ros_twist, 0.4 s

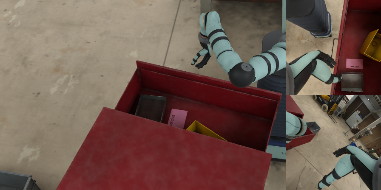R 405 20 486, 0 0 -100, 100 0 0, 81, tips 13 -10 103, 18 89 104, 3 90 105. L 498 290 245, 55 60 -58, 43 39 81, 31, tips 13 -17 104, 17 -61 105, 3 -61 105. Camera 329 1384 1471, 23 -58 -78, -97 -22 -12

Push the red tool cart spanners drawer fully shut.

right_twist: {linear: {x: 0.000, y: -0.002, z: 0.000}, angular: {x: 0.00, y: 0.00, z: 0.00}}
right_gripper: {position: 0.081}
right_thumb: {thumb_x: 0.000, thumb_y: 0.000, thumb_z: 0.000}
right_index: {index_x: 0.000, index_y: 0.000, index_z: 0.000}
right_middle: {middle_x: 0.000, middle_y: 0.000, middle_z: 0.000}
left_twist: {linear: {x: -0.012, y: -0.095, z: -0.153}, angular: {x: 0.12, y: -0.20, z: 0.30}}
left_gripper: {position: 0.031}
left_thumb: {thumb_x: 0.000, thumb_y: 0.000, thumb_z: 0.000}
left_index: {index_x: 0.000, index_y: 0.000, index_z: 0.000}
left_middle: {middle_x: 0.000, middle_y: 0.000, middle_z: 0.000}
